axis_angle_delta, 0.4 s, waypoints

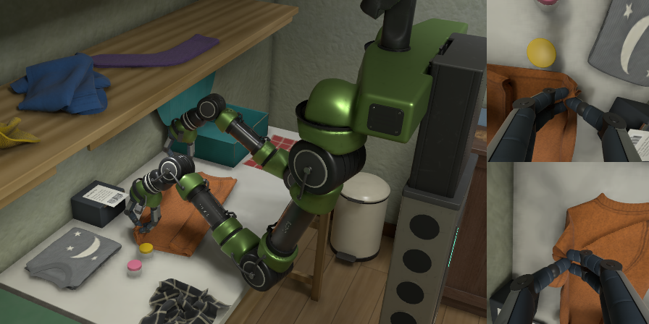R 700 -158 94, 19 4 -98, -92 -34 -20, 0, tips 0 -5 141, 12 7 144, -12 7 145. L 631 137 49, 19 4 -98, 95 25 19, 0, tips 0 6 141, 12 -7 144, -12 -7 144. Base. Camera -229 1225 1040, 39 -78 -49, -89 -46 3

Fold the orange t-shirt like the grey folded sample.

right position: -6.5 -1.0 -0.2; rotation: 0.25 -0.92 -0.31 5.6; thumb: 0.0 1.3 -0.6; index: 0.0 -1.2 -0.5; middle: 0.0 -1.3 -0.6
left position: -1.7 -0.2 0.2; rotation: 0.17 -0.97 -0.16 5.3; thumb: 0.0 -1.4 -0.7; index: 0.0 1.2 -0.5; middle: 0.0 1.3 -0.6
base: 0.0 0.0 0.0
